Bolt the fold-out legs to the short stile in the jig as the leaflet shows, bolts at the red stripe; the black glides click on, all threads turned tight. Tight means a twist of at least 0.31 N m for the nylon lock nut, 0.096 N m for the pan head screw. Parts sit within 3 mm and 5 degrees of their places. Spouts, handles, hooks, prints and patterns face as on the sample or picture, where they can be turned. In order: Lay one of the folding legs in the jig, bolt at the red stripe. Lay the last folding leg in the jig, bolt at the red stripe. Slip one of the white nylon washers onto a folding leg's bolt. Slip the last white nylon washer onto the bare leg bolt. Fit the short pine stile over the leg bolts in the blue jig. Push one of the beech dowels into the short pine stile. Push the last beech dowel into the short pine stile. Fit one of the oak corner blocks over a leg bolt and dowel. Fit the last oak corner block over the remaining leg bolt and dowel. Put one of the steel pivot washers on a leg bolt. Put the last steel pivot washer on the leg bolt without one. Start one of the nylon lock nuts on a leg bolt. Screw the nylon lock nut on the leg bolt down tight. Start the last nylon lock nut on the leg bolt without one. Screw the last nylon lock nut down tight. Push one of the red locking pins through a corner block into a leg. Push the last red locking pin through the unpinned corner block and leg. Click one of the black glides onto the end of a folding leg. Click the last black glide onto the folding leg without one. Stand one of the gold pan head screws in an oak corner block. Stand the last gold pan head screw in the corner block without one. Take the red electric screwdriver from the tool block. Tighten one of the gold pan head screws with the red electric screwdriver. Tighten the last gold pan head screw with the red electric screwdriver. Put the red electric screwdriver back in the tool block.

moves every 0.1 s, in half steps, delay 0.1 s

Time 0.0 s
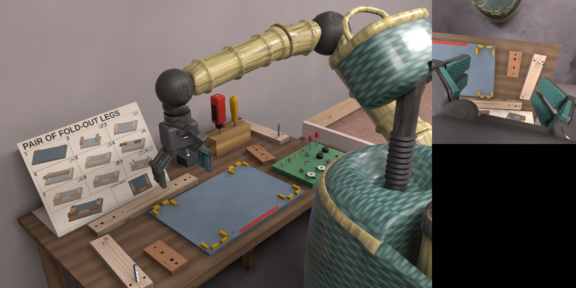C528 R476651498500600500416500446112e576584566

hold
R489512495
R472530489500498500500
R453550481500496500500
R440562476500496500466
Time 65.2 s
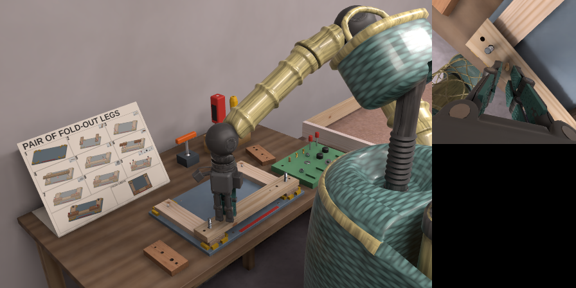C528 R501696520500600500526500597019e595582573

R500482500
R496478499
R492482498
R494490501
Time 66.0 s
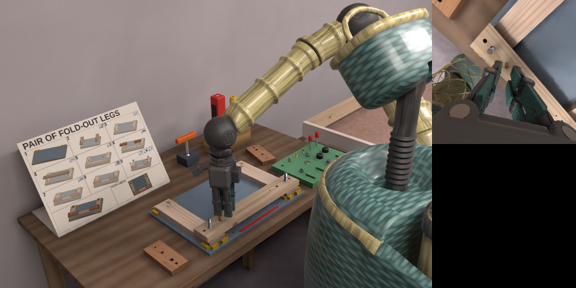C528 R500691520500600500526500597016e596580572

hold
hold
hold
R500508500
R500518500
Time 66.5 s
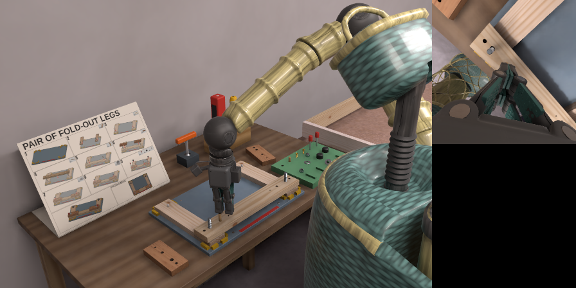C528 R500692521500600500526500597000e595581572

R500522500
R500520500
R500526500500500498500
R500532500
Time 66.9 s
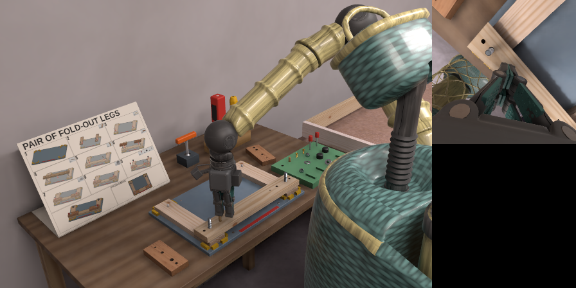C528 R500695521499600500526500597000e594581572

R502538500
R502540500
R502538500
hold
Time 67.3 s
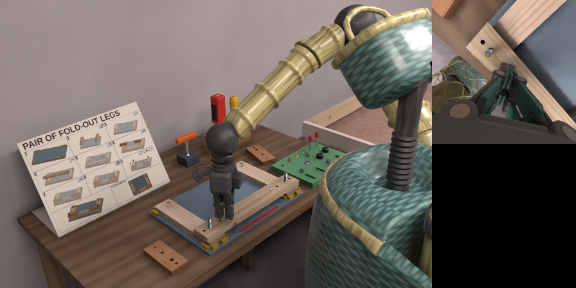C528 R500696520498600501526500597000e594581572

R502528500
R502516500
R502502500
R502490500499500496513
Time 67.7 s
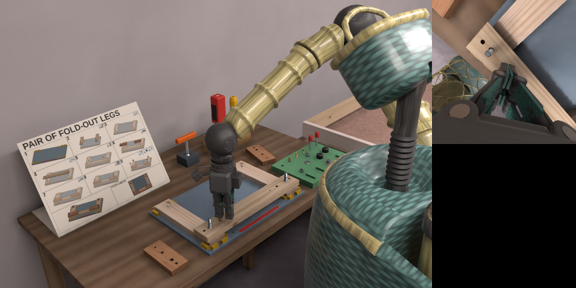C528 R500695520500600500526500597000e594582572

R502484500
R500482500
hold
hold
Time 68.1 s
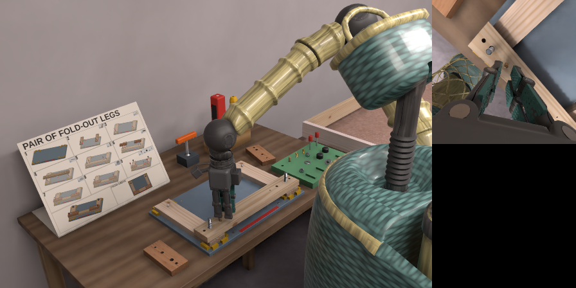C528 R500693521500600500526500597019e595580572

hold
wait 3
R498498498500510500500
R498498498500518500500
R497496495500526502500
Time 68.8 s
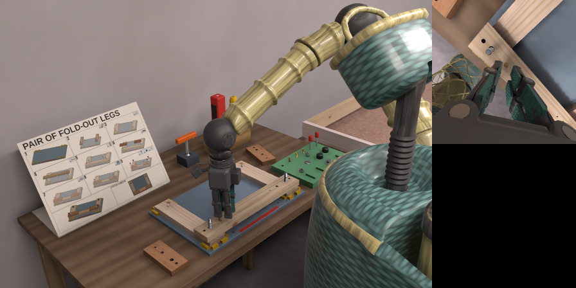C528 R500692520501600500531500595019e594579571

R497496495500532502500
R499498496500534500500
R497498497500534500500
R497498497500536500500
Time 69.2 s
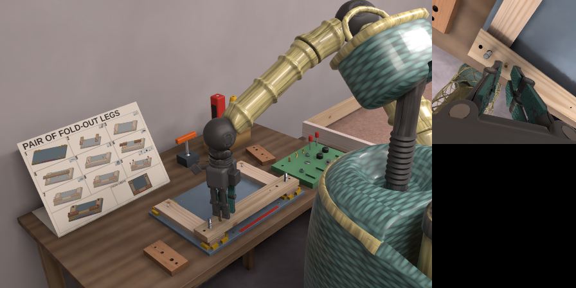C528 R499692520500600500552500586019e594576568

R497498495500536500500
R497498495500534500500
R497500495500534500500
R498502498500532500500
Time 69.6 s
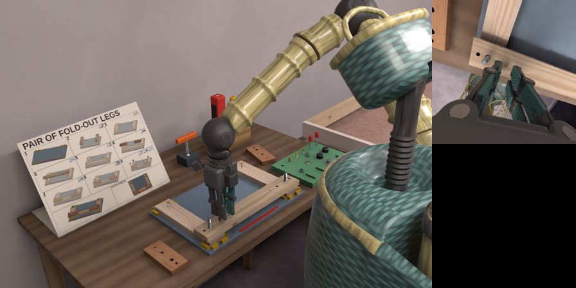C528 R498691519500600500572500569019e592571564

R498502498500528500500
R498502498500522500500
R498504498500516500500
hold
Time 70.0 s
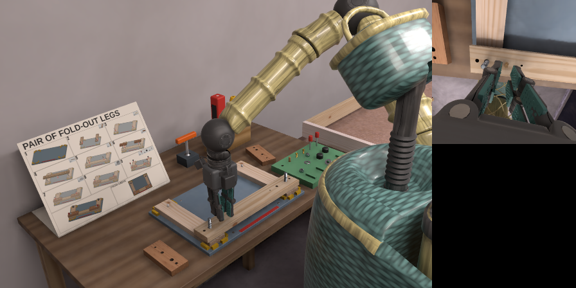C528 R498692518500600500584500554019e591569561

R500500500
hold
hold
R500514500
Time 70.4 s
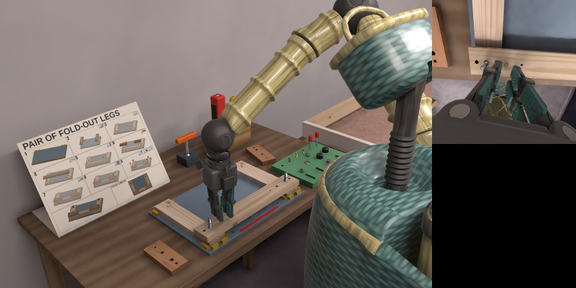C528 R498692518500600500585500553019e591569561

R500526502
R500528502
R500522500502500500500
R502512500
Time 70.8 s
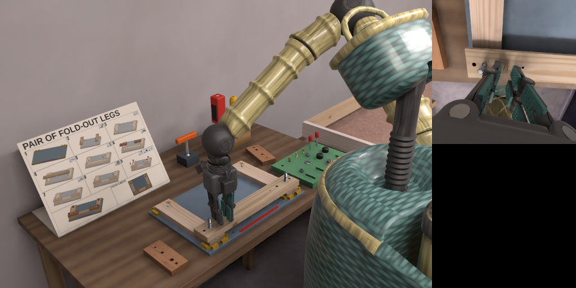C528 R498697519500600500585500553019e588571562

R500504500
hold
R500500500500500500481
hold
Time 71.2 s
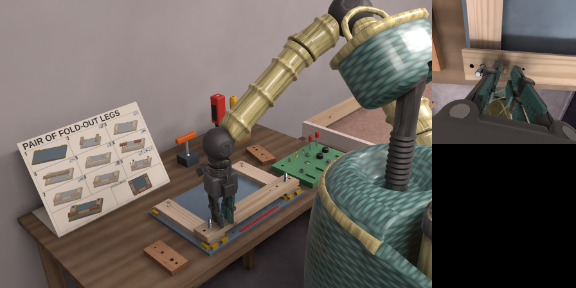C528 R498698519500600500585500553019e588571562

hold
hold
hold
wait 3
R498498500500500500512
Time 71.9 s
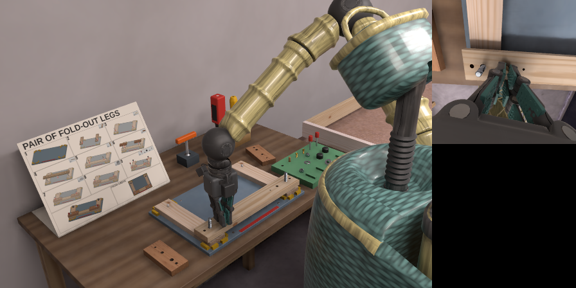C528 R498698519500600500585500553007e588571562

hold
R500500498
hold
hold
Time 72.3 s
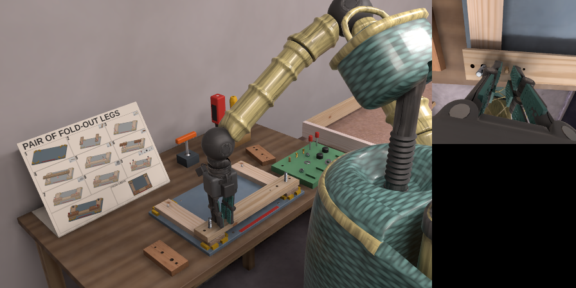C528 R498698519500600500585500553019e588571561

hold
R500498500
R500486500
R500476500
R500474500
R500478500
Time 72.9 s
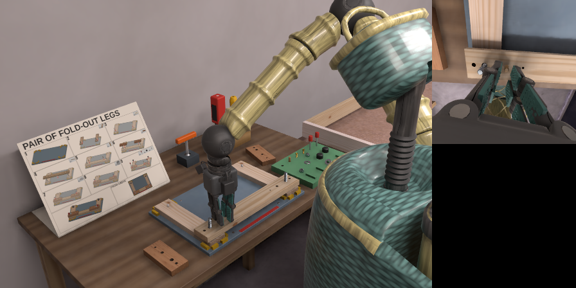C528 R498695519500600500585500552019e590569561

hold
R500496498
hold
hold
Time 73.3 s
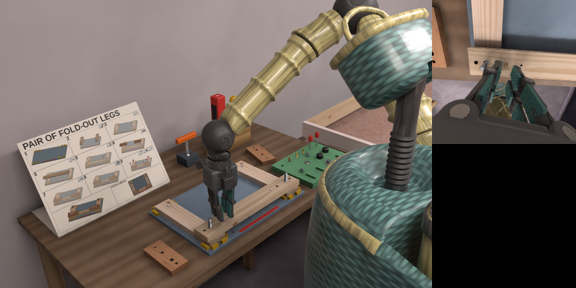C528 R498693519500600500585500552019e591569561

R504488526
R510478554
R521480581
R528488595
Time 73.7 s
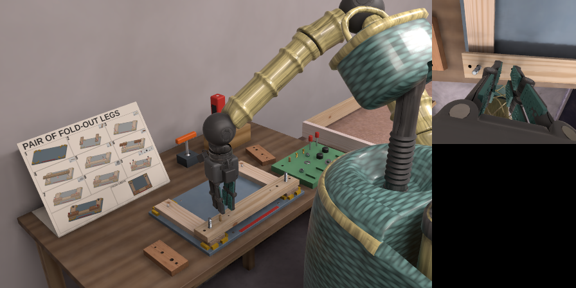C528 R501689529500600500585500553019e599570565

R534494602
R539498601
R543500600
R545500599
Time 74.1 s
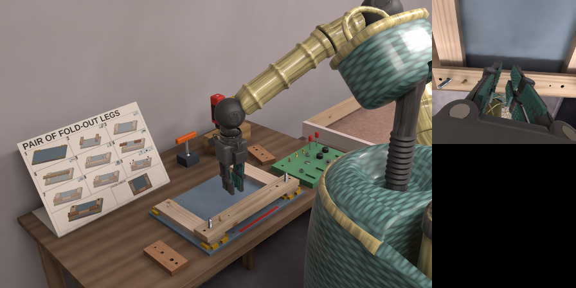C528 R508689551500600500585500553019e614575572

R550502597
R554504594
R557506593e573532521
R562506590
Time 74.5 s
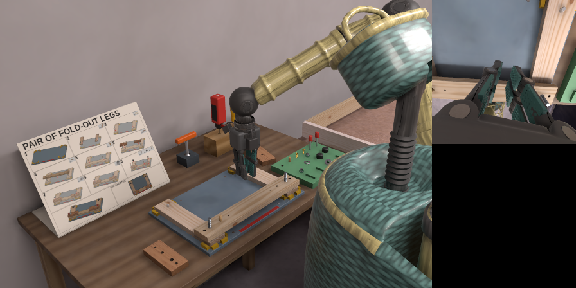C528 R520690572500600500585500552019e630581577

R564506586
R567506585500500500500
R570508582
R574510580
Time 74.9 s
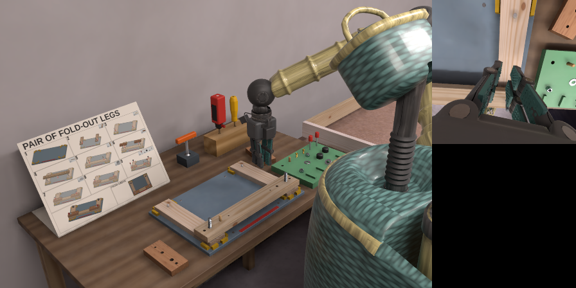C528 R534691590500600499585501552019e646588580

R577510577
R578512571
R578516565
R571518557
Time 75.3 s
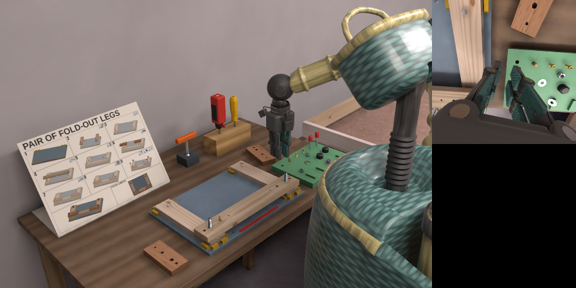C528 R551694606500600500585501552019e661594580

R554522541
R535522524
R516514510
hold
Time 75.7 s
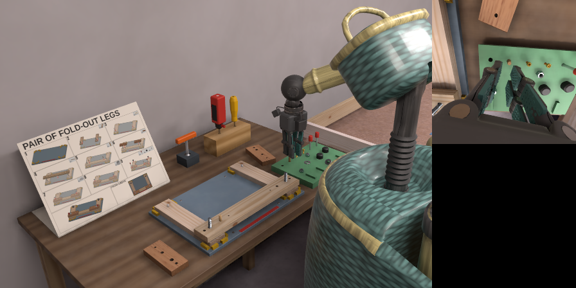C528 R560699613500600500585500552019e668598580

hold
hold
hold
hold
R498498500
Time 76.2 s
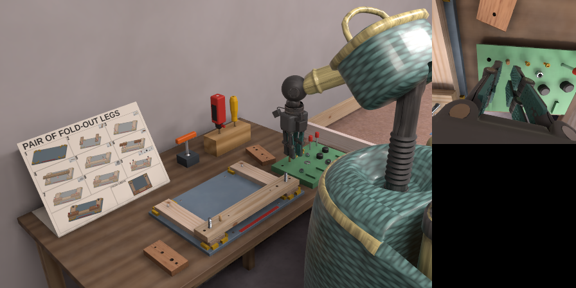C528 R560698613500600500585500552019e668598580

hold
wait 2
R500514500
R502530502502500500500
R502532502
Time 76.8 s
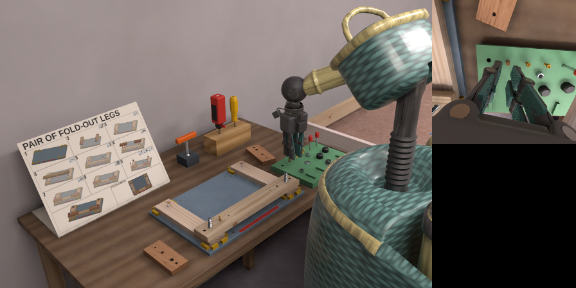C528 R560701613500600500585500552019e667599580

R500524500
R498514498
R498510498
hold
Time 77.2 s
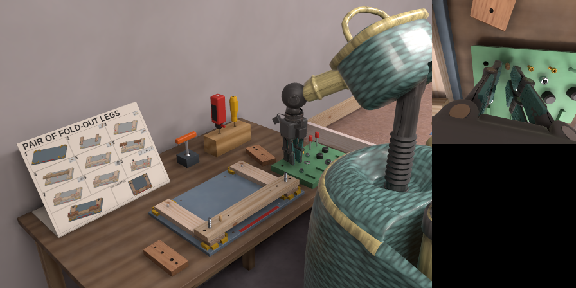C528 R560705613500600501585500552019e666600581

hold
R500498500500500500481
hold
hold
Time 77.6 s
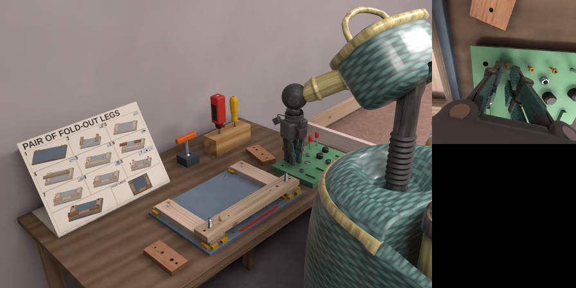C528 R560705613500600501585500552008e667600581

hold
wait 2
R498484500
R498464498
R497444487
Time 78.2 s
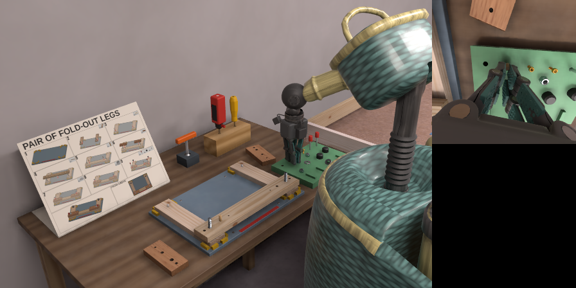C528 R560703613500600501585500552007e667599580

R492436472
R481436448
R474444424
R469456409e491470488
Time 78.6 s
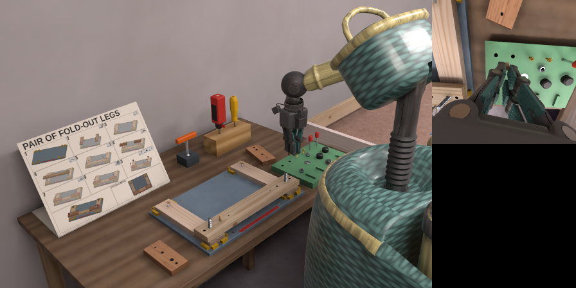C528 R557690605500600501585500552007e668592576

R468468405
R469478403
R467486400496500499500
R465492400
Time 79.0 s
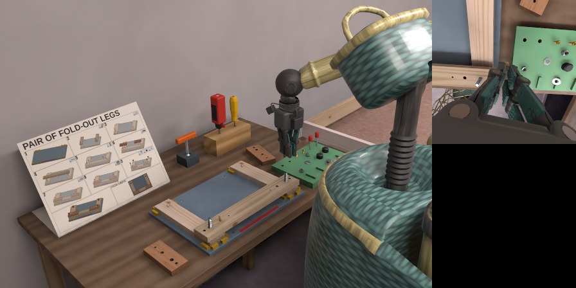C528 R551684585500600501585499552007e663585574

R467504402
R471522411
R476536427
R484544453
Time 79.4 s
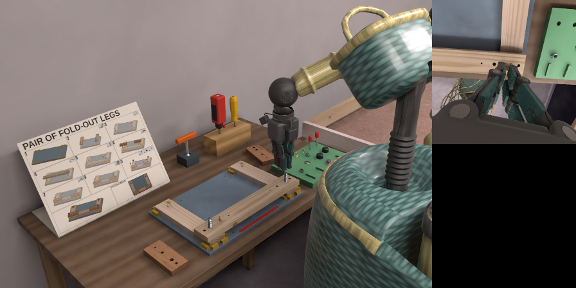C528 R544686565500600501585499552007e653579573

R493540478
R497524493
hold
hold
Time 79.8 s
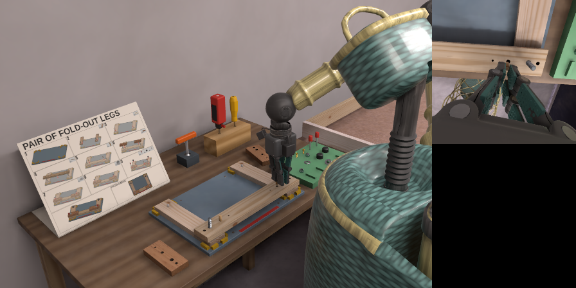C528 R543693560500600500585500552007e650580575

hold
R500502500
R500506502502500500500
R502508502
R502508502502500500500
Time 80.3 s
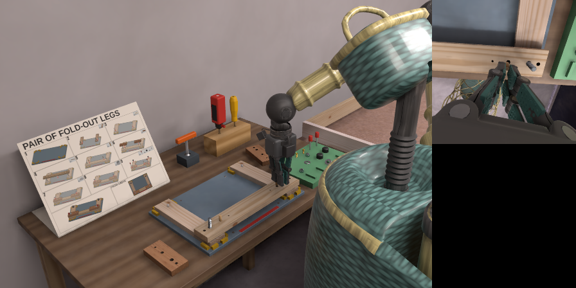C528 R543693561500600500585500552007e650581575

R502508502
R500510500
R498510500
R498510500
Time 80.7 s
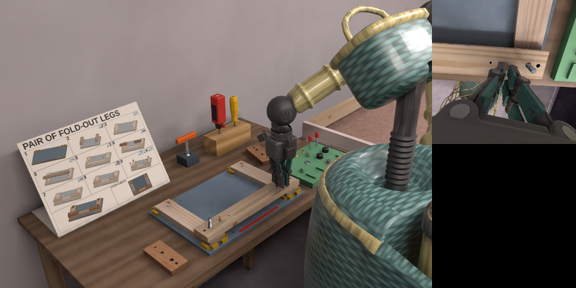C528 R543695561500600501585500552007e649581575

R500514500
hold
hold
R500504500
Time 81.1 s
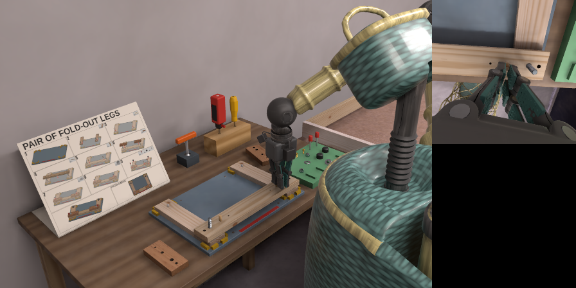C528 R543696561499600502585500552007e649581575

R500500500498500498512
hold
hold
hold
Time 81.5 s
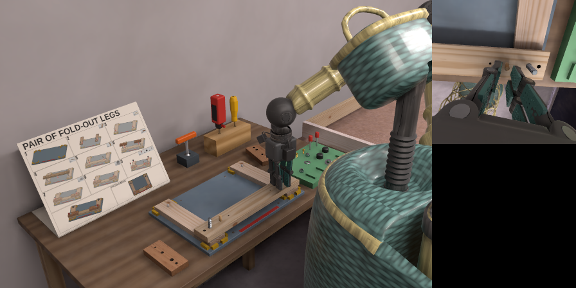C528 R543696561500600501585499552019e649581575

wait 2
R498490498
R498482500
R497478503
R495482505
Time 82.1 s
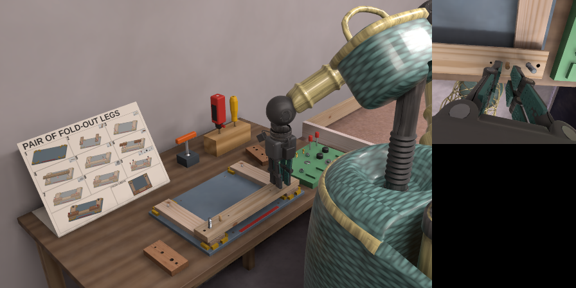C528 R543693561500600501585499552019e650580574

R495490503
hold
hold
R500498500500500500481
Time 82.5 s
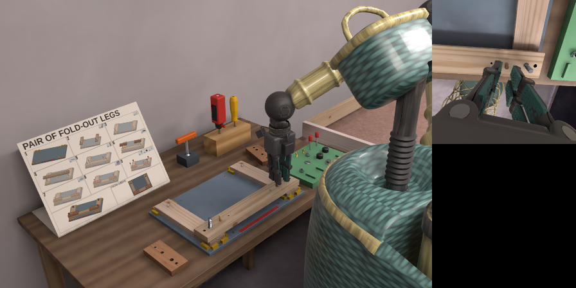C528 R542692562500600501585499552019e650580574

hold
hold
hold
hold
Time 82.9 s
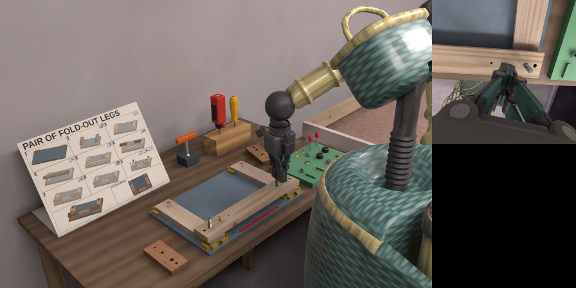C528 R542691562500600501585499552000e650579574

R500508500
R500518500
R500522498
R500522498
R502526498e495516511
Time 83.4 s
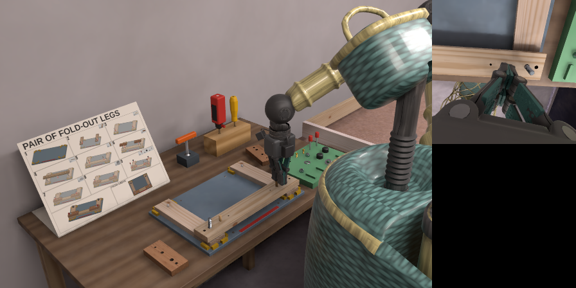C528 R542694562500600501585499552000e649580575

R502532500
R503536503
R502538500
R502536500
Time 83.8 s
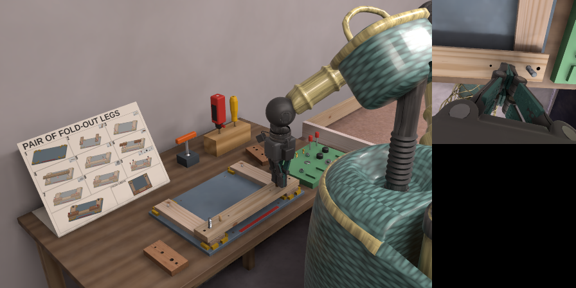C528 R542696562499600503585500552000e648581576

hold
R504526501
R504514501
R504500501
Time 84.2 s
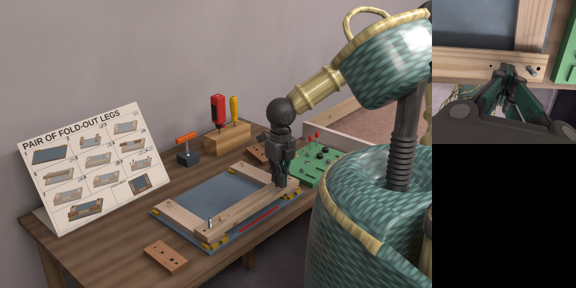C528 R542696562499600503585499552000e649581576

R502488500497500497513
R500482500
R500482500
R500490500
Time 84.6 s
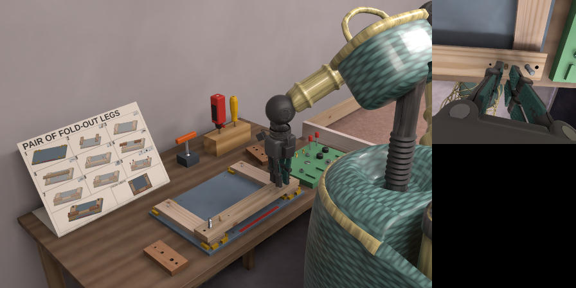C528 R543693562500600501585499552019e650581575

hold
hold
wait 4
R500502498
hold
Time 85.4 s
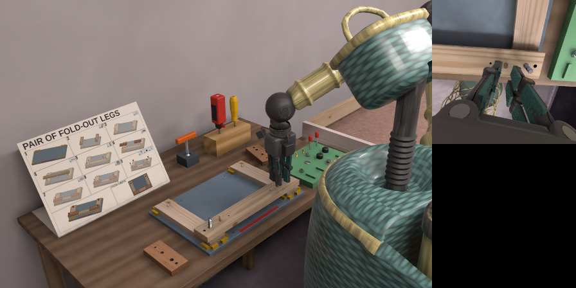C528 R543692562500600501585499552019e650581575

R500500500
hold
R498500500500502500500
R498500500500506500500
R498498500498510502500
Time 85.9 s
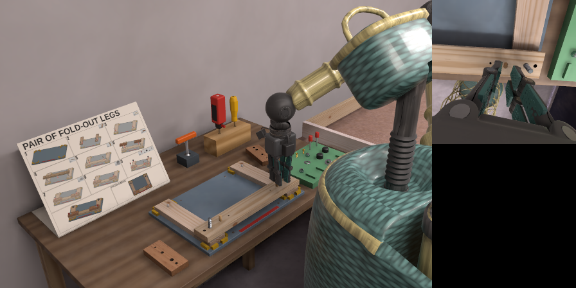C528 R543693562500600501586499552019e650580575

hold
hold
hold
hold
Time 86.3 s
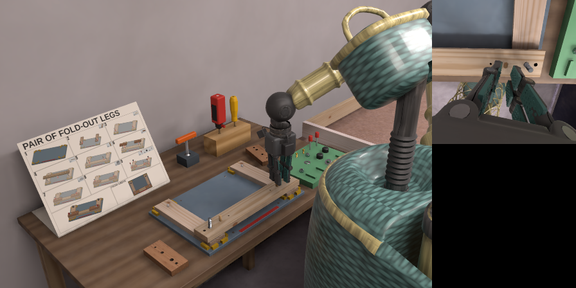C528 R542692562500600500588500548019e650581575

R500512500
R500524500
R500528500
R500522500
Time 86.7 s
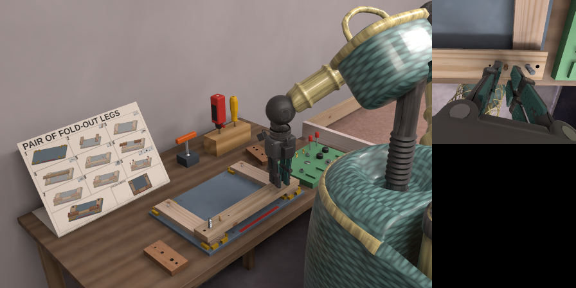C528 R542696562500600500588500548019e649582576

R500512500
hold
hold
R498500498500500498481
